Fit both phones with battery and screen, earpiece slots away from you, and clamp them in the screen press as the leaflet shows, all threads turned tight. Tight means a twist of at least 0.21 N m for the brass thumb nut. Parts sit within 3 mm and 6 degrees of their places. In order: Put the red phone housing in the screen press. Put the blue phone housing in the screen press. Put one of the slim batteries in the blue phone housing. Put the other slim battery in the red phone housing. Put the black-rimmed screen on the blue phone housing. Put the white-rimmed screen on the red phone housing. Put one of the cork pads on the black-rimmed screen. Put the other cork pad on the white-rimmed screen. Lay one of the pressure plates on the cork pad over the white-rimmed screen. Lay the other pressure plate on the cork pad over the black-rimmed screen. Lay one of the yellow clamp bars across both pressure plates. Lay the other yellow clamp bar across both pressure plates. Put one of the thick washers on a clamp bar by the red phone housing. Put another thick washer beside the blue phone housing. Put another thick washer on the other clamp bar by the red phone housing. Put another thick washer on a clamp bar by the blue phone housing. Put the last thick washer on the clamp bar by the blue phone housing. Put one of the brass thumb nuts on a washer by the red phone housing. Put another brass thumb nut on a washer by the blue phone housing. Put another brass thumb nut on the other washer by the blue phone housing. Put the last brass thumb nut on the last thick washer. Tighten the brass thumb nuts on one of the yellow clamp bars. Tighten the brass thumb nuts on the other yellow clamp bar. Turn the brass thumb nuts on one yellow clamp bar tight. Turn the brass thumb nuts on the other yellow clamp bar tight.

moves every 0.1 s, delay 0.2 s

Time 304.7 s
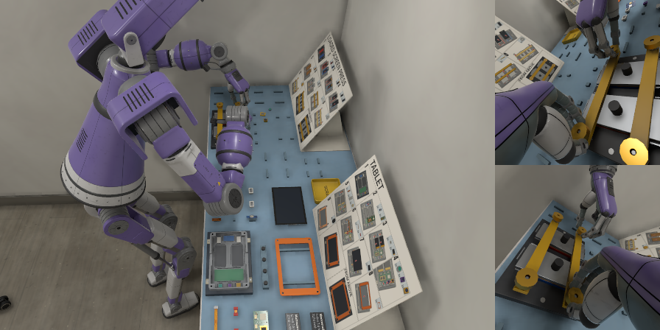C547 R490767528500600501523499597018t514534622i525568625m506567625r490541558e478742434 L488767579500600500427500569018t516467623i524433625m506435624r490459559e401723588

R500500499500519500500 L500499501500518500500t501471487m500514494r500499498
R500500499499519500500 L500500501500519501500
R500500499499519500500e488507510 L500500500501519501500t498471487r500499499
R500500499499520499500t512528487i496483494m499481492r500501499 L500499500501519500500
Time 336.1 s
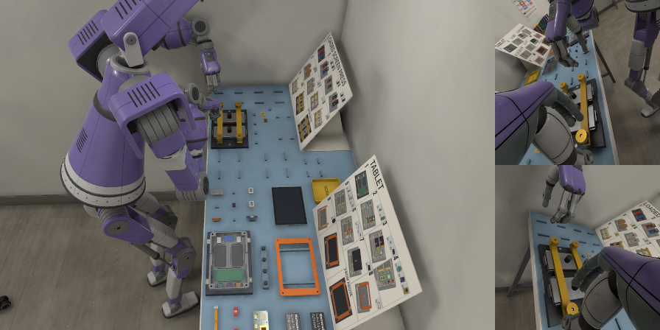C547 R462748529500600500560500580044t515517625i524576626m506577626r490540566e454751454 L460748584500600500463500593044t515483624i524424626m506424625r490460566e383709597

hold
hold
hold
hold
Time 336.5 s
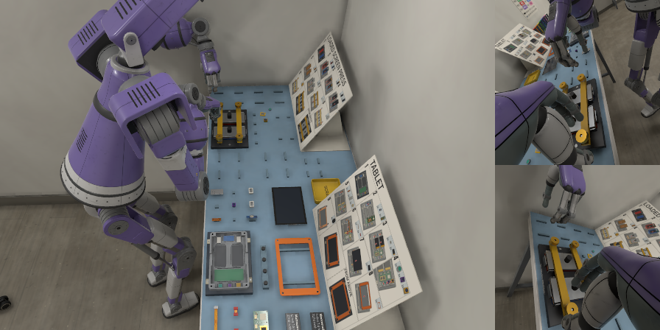C547 R462748529500600500560500580044t515517625i524576626m506577626r490540566e454751454 L460748584500600500463500593044t515483624i524424626m506424625r490460566e383709597

done
